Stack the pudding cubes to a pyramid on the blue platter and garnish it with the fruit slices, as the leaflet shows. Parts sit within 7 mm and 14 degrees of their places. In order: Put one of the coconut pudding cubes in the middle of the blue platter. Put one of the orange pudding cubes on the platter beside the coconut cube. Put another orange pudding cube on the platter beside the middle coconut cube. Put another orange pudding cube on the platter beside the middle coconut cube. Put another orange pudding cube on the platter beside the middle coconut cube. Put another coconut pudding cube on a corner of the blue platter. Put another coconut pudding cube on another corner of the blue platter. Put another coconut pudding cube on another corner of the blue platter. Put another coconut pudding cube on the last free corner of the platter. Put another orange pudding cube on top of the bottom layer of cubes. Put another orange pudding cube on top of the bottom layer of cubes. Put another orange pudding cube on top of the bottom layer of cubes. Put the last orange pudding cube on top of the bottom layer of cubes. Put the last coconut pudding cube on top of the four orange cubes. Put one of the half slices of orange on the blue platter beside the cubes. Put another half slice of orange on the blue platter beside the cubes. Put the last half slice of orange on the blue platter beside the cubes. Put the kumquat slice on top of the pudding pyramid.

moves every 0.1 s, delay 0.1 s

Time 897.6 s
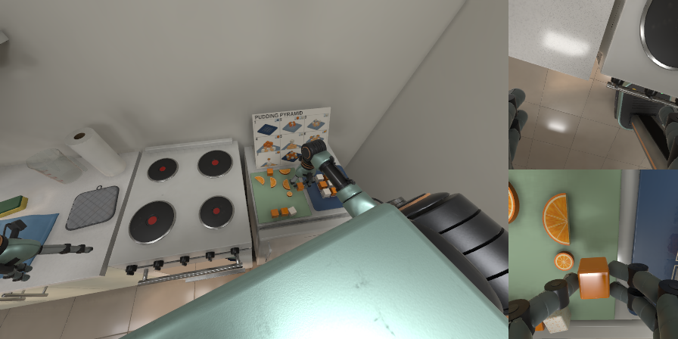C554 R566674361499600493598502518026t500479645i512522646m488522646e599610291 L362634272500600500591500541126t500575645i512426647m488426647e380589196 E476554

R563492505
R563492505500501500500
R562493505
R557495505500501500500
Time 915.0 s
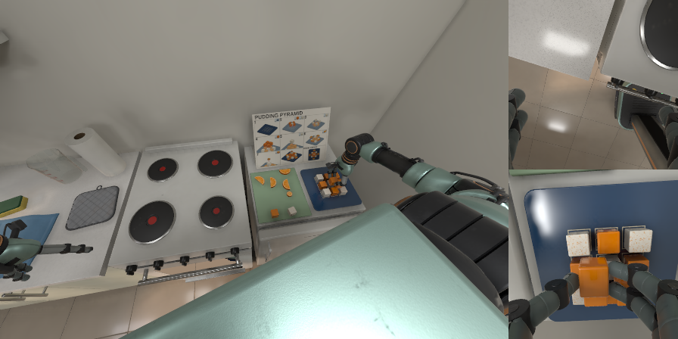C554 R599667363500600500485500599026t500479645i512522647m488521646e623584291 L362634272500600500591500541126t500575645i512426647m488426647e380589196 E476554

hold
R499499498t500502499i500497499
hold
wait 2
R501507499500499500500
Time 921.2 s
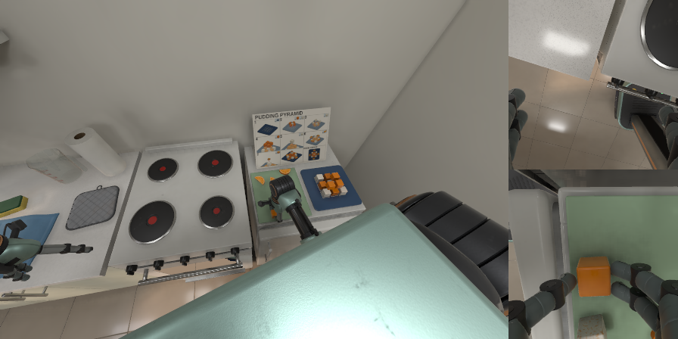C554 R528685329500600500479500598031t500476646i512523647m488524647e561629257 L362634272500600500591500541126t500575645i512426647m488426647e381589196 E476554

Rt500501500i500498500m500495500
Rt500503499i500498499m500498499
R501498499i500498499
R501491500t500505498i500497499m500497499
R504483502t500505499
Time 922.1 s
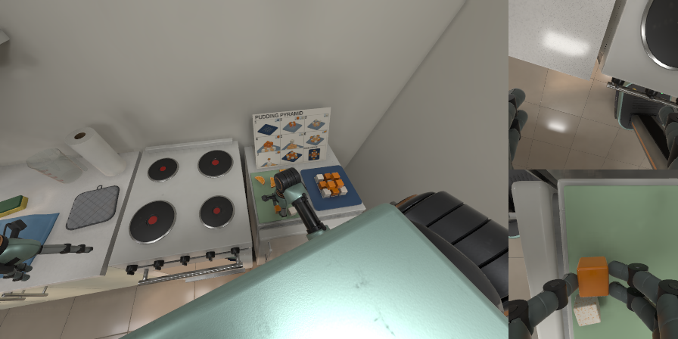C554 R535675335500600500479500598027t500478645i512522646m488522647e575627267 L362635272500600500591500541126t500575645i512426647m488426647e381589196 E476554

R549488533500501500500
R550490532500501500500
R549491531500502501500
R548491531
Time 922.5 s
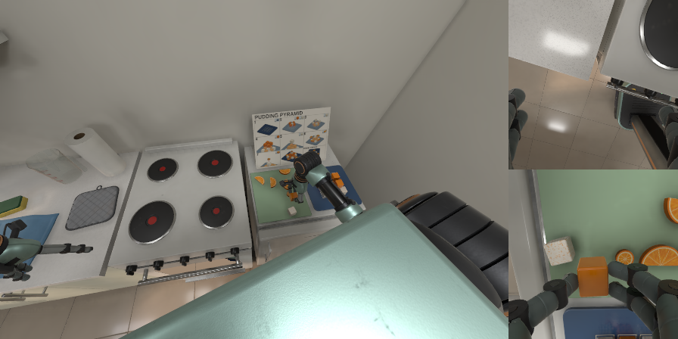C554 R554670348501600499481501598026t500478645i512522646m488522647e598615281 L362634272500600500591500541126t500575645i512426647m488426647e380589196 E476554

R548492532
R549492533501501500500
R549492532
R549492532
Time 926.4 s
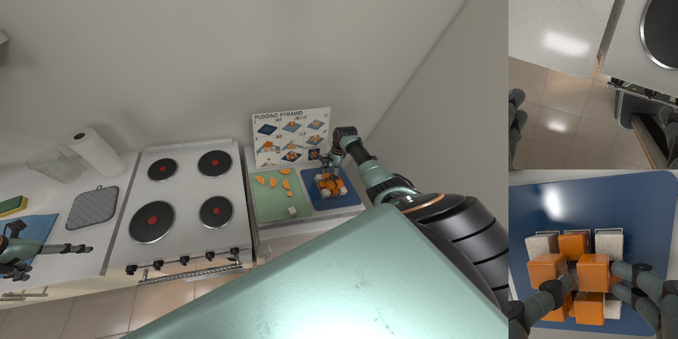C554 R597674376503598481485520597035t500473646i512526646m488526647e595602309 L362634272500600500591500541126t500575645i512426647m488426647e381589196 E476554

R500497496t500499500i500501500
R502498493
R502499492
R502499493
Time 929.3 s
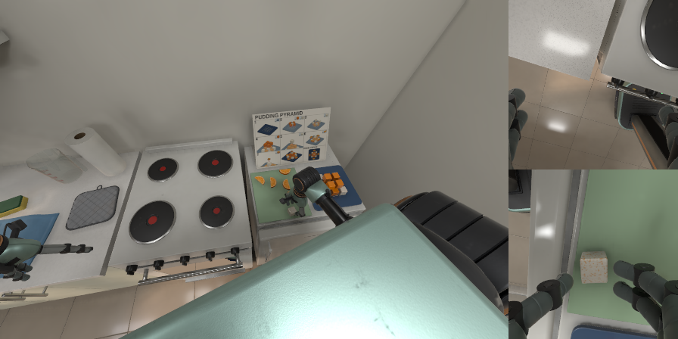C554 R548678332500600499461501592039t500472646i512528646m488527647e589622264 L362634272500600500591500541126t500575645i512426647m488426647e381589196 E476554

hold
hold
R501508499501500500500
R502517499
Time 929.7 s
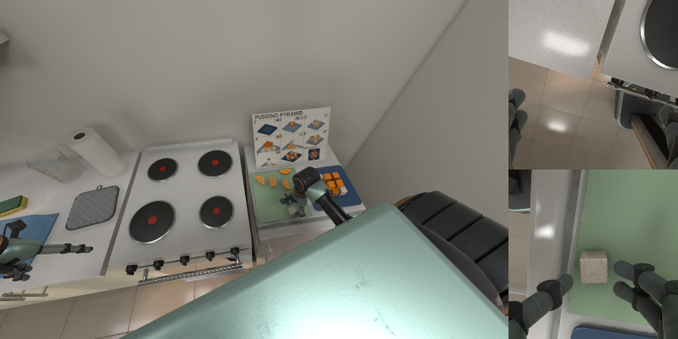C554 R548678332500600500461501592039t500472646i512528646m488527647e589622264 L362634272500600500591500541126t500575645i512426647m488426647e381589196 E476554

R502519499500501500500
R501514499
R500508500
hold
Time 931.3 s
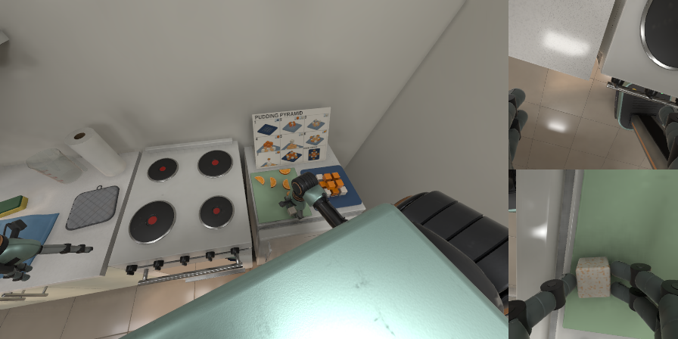C554 R548685333500600500462500592030t500476646i512523647m488523647e587623263 L362634272500600500591500541126t500575645i512426647m488426647e381589196 E476554

Rt500501500i500499500m500499500
Rt500503499i500498499m500497499
R501496499
R502489499t500505498i500497499m500496499
R509481505500501500500
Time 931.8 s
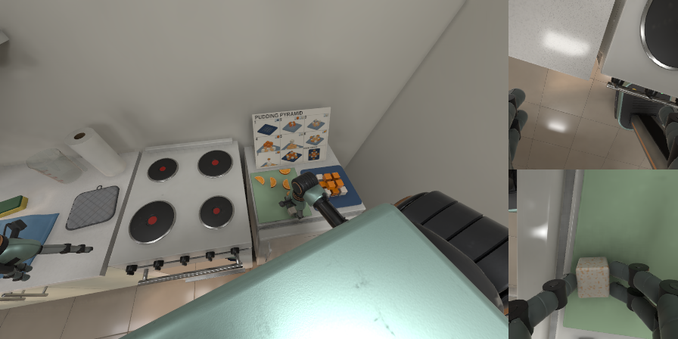C554 R548685332500600500462500592028t500477646i512522646m488522647e587623263 L362634272500600500591500541126t500575645i512426647m488426647e381589196 E476554

R522476514500502501500t500504499
R536475524500504501500
R549476531500506500500
R556479536500507500500
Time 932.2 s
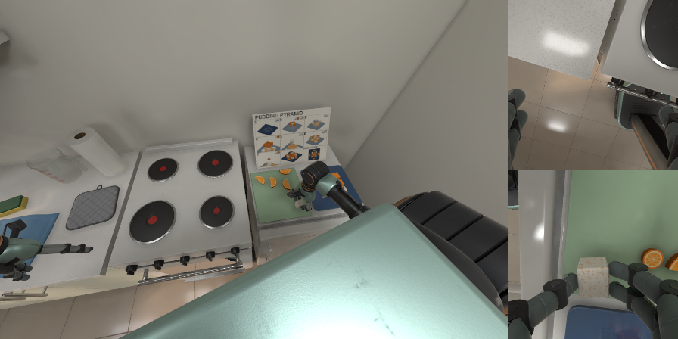C554 R561674341500600500466500594027t500478645i512522646m488522647e606611275 L362634272500600500591500541126t500575645i512426647m488426647e381589196 E476554

R558481537500507500500
R556481536500507500500
R557480537500508500500
R554483535500507500500
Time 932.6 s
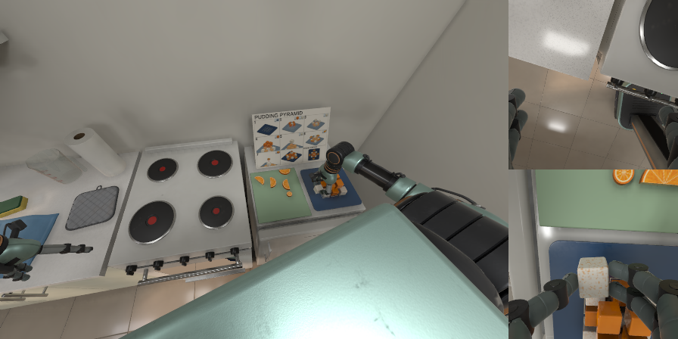C554 R584667357500600499477501597026t500478645i512522646m488521647e621589288 L362634272500600500591500541126t500575645i512426647m488426647e380589196 E476554

R552486534501506500500
R542491527501504500500
R529497518500503500500
R515502508
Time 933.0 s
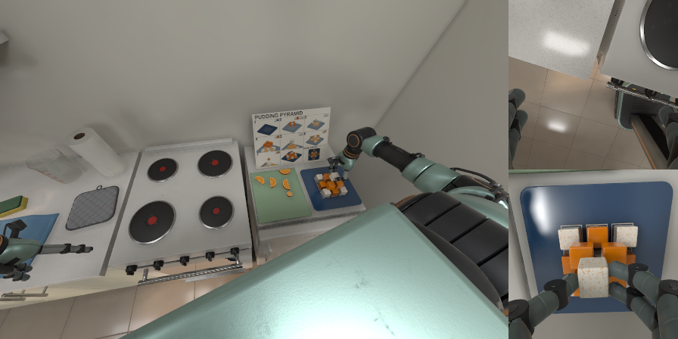C554 R602663368499600499483500599026t500478645i512522646m488521647e621584294 L362634272500600500591500541126t500575645i512426647m488426647e380589196 E476554

R506502502
R501499499501500499500
hold
R500499499
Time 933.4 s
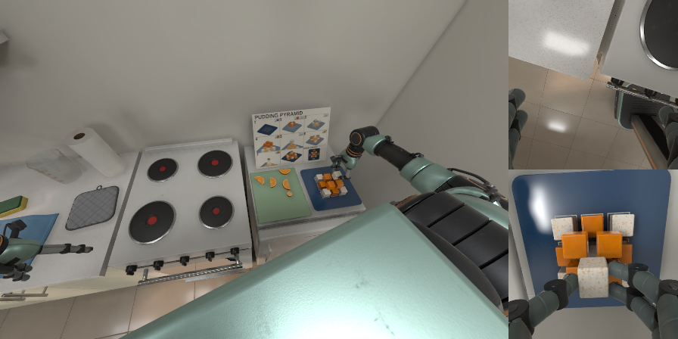C554 R603664369500600500484500599026t500479645i512522646m488521647e621585294 L362634272500600500591500541126t500575645i512426647m488426647e381589196 E476554

R501503500
R501509499
R500512499
R500510499
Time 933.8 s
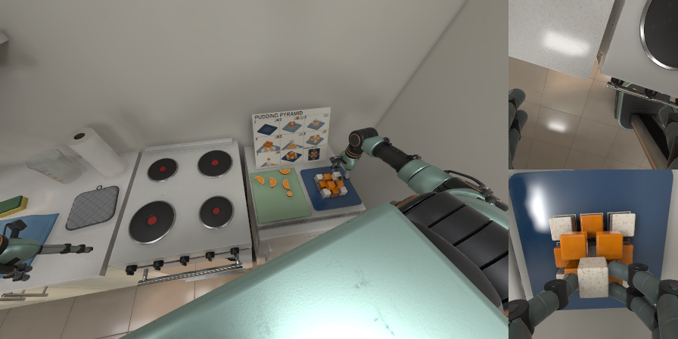C554 R604667369500600500484500599026t500479645i512522646m488521647e619588294 L362634272500600500591500541126t500575645i512426647m488426647e380589196 E476554

R500505499
hold
R500500498
hold
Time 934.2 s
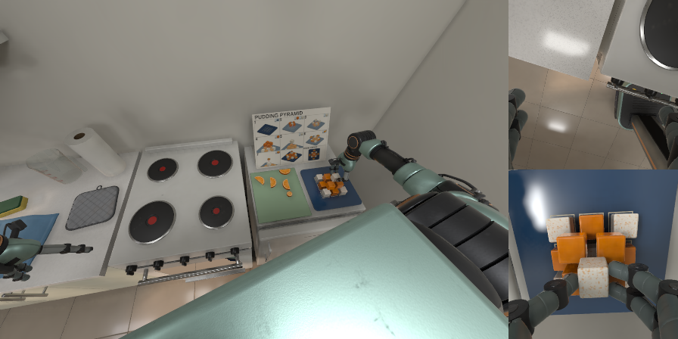C554 R604669369500600500484500599026t500479645i512522646m488521647e618590294 L362634272500600500591500541126t500575645i512426647m488426647e380589196 E476554

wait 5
Rt500501500i500499500m500499500
R500500499t500499500i500499500m500499500
Rt500498500i500502500m500502500
R500498498t500497500i500503500m500503500
R500495498t500496500i500505500m500504500
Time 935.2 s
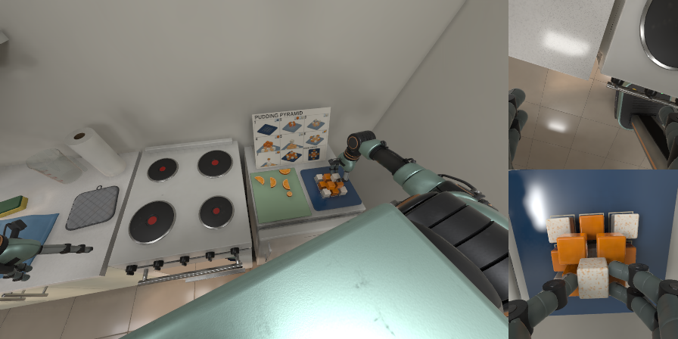C554 R603669369500600500484500599030t500476645i512523646m488523647e618589294 L362634272500600500591500541126t500575645i512426647m488426647e381589196 E476554

R500491499t500492500i500508500m500508500
R499486499t500485500i500515500m500515500
R495483499t500482500i500517500m500518500
R481486500500501500500
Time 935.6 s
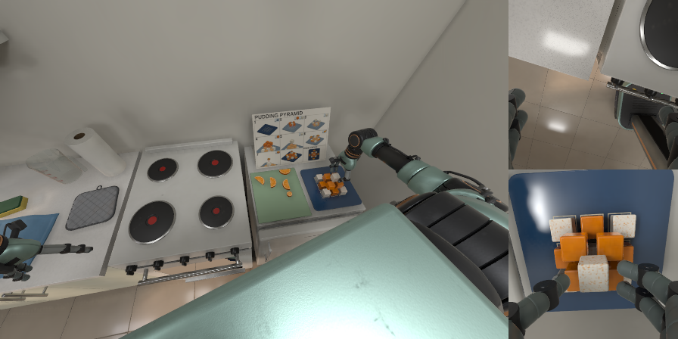C554 R603664369500600500484500599058t500462646i512537647m488537647e621585294 L362634272500600500591500541126t500575645i512426647m488426647e380589196 E476554

R464494502500503500500
R448504503500505500500
R440511503500506500500
R435515503500507500500
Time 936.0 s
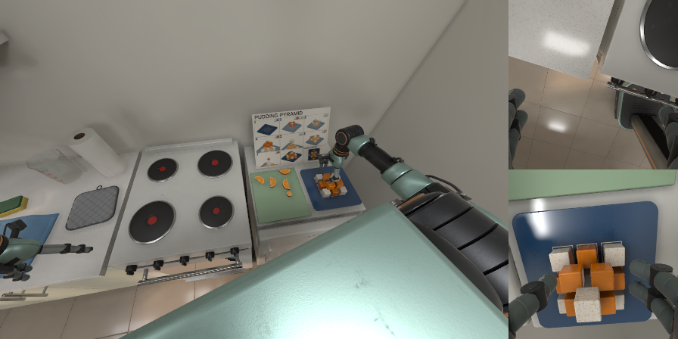C554 R584665371500600500490500599071t500455645i512544646m488544647e609600296 L362634272500600500591500541126t500575645i512426647m488426647e380589196 E476554

R435515503500507500500
R435516503500508500500
R435516503501508500500
R437516503501507500500
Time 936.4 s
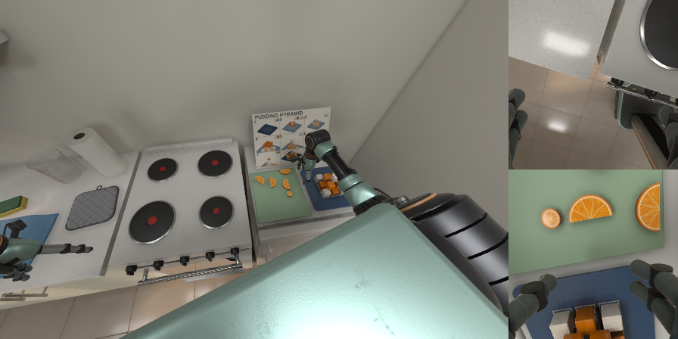C554 R557672372500600500501500600072t500455645i512544646m488544647e584616297 L362634272500600500591500541126t500575645i512426647m488426647e381589196 E476554

R438517503500506500500
R442518503500506500500
R449518503501505500500
R465515502501503500500
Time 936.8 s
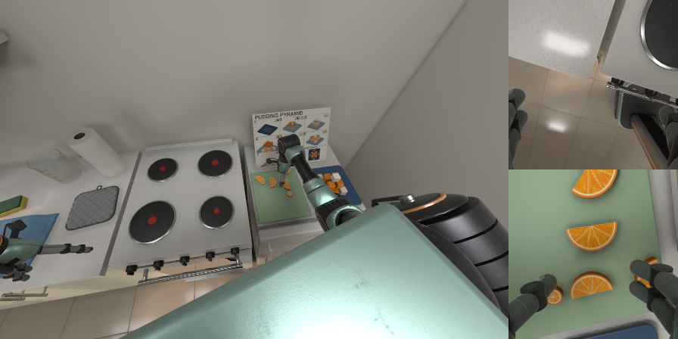C554 R533679374500600500509500600072t500455645i512544646m488544647e561621299 L362634272500600500591500541126t500575645i512426647m488426647e381589196 E476554

R480512501501502500500
R493507499
R499502499
hold
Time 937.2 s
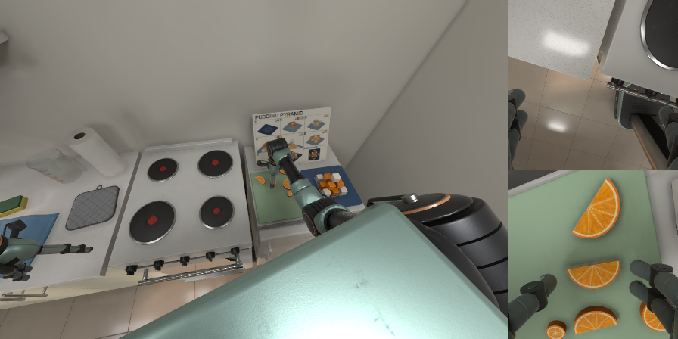C554 R527683374500600500511500599072t500455645i512544646m488544647e555621299 L362634272500600500591500541126t500575645i512426647m488426647e381588196 E476554

hold
hold
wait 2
R502499500
hold
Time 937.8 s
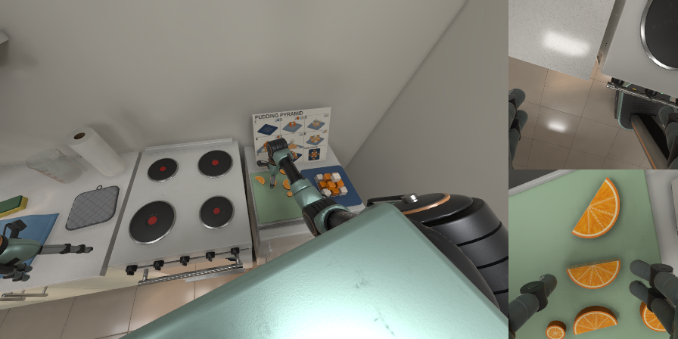C554 R527683374500600500511500599072t500455645i512544646m488544647e555621299 L362634272500600500591500541126t500575645i512426647m488426647e381588196 E476554

hold
hold
R502507499
R502514498
R501515498
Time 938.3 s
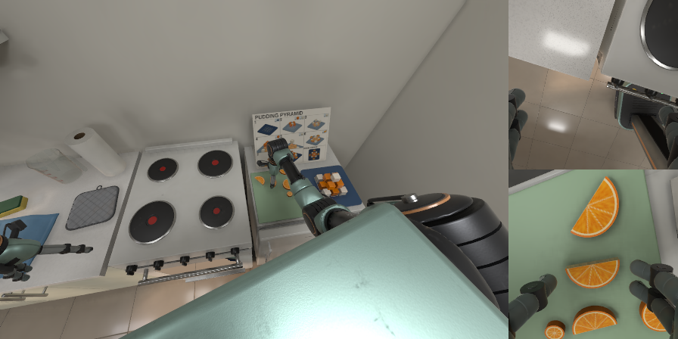C554 R527685374500600500511500599072t500455645i512544646m488544647e555621299 L362634272500600500591500541126t500575645i512426647m488426647e381588196 E476554

R501512499
R501506500
hold
hold
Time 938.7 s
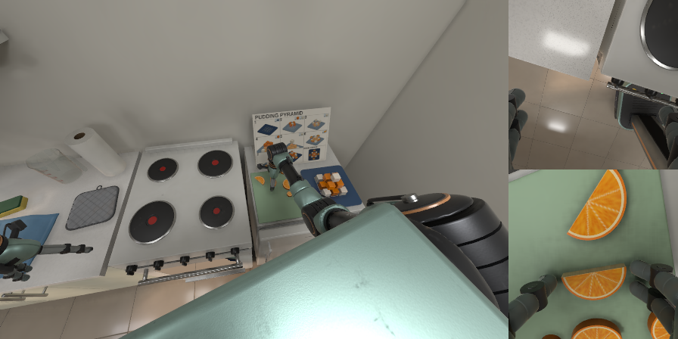C554 R527689374500600500511500599072t500455645i512544646m488544647e555620299 L362634272500600500591500541126t500575645i512426647m488426647e381588196 E476554

hold
Rt500505500i500495500m500495500
hold
Rt500505500i500495500m500495500
Rt500505500i500495500m500495500
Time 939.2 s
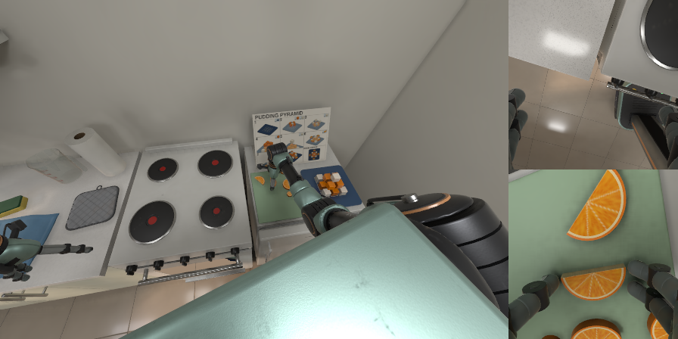C554 R527689374500600500511500599064t500459645i512540646m488540647e555620299 L362634272500600500591500541126t500575645i512426647m488426647e381588196 E476554

Rt500505500i500495500m500495500
Rt500500499i500500501m500495500
Rt500499500m500495500
Rm500495500
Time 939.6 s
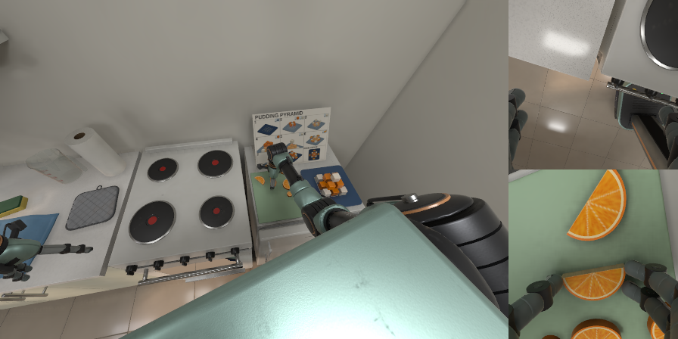C554 R527689374500600500511500599059t500461645i512539647m488535647e555621299 L362634272500600500591500541126t500575645i512426647m488426647e381588196 E476554

Ri500500499m500495499
Rm500494500
Rt500504499i500498499m500498499
Ri500497500
R501496499t500505499
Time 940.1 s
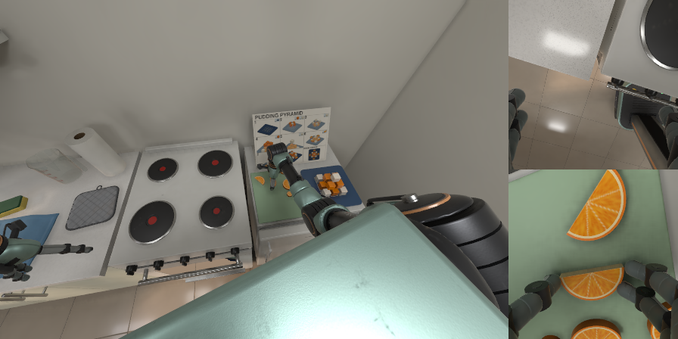C554 R527689374500600500511500599057t500461645i512538646m488531647e555620299 L362634272500600500591500541126t500575645i512426647m488426647e381588196 E476554

R501489499t500504500m500497500
R501476499t500503500
R501461499i500497500m500496500
R507450500
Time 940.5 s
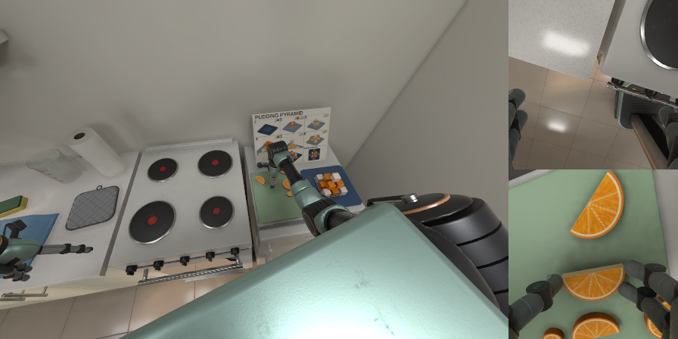C554 R527682374500600501511499599056t500461645i512538647m488532647e556621299 L362634272500600500591500541126t500575645i512426647m488426647e381588196 E476554

R518446500499499500500
R533453499499498500500
R548465499499498500500
R559480498499498500500
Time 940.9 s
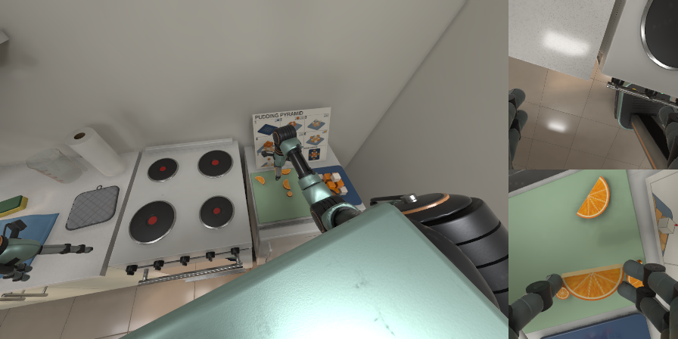C554 R536662374500600501509499600056t500461645i512537647m488531647e569618301 L362634272500600500591500541126t500575645i512426647m488426647e381588196 E476554

R565490498500498500500
R565498498500497501500
R567500498
R565501498500498500500
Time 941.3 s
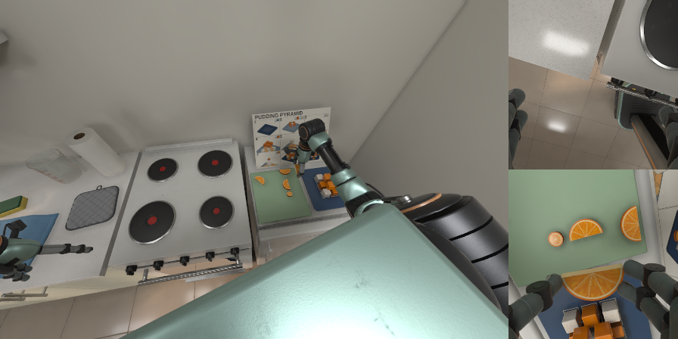C554 R562659374500600500506500600056t500461645i512537647m488531647e595609300 L362634272500600500591500541126t500575645i512426647m488426647e380588196 E476554

R564500498500498500500
R564500498500497500500
R564500498500497500500
R565502498500498500500
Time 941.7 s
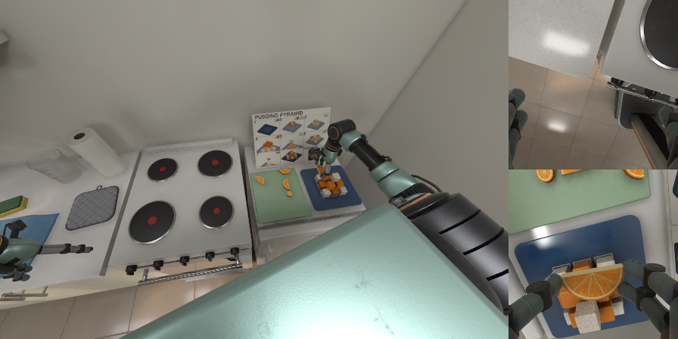C554 R589659373500600500502500600056t500461645i512537647m488531647e615592297 L362634272500600500591500541126t500575645i512426647m488426647e380589196 E476554

R564504498500498500500
R561512498500498500500
R555525498500498499500
R543537499501498499500
